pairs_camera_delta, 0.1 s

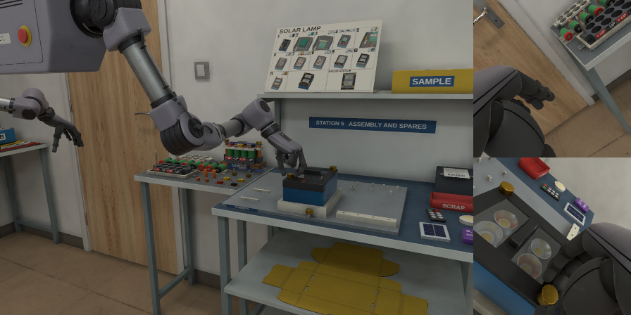R 174 48 1159, 3 97 23, 92 7 -38, 26, tips 14 27 124, 22 68 125, 5 67 125, -12 42 57, -28 39 53. L -681 -44 1439, 3 97 23, -48 22 -85, 96, tips 15 12 123, 26 -105 124, 5 -106 125, -16 -106 122, -40 -102 103. Base. Camera 451, -3 -97 -23

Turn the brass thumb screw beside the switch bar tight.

R: position x=+0 y=+0 z=-1 rotation rx=-0.5 ry=-26.8 rz=-6.6 grip=+1 thumb thumb_x=+1 thumb_y=-1 thumb_z=+0 index index_x=+0 index_y=+0 index_z=+0 middle middle_x=+0 middle_y=+1 middle_z=+0 ring ring_x=+0 ring_y=-1 ring_z=+5 little little_x=+1 little_y=-2 little_z=+5 | L: position x=+0 y=+0 z=+0 thumb thumb_x=+0 thumb_y=+0 thumb_z=+0 middle middle_x=+0 middle_y=+0 middle_z=+0
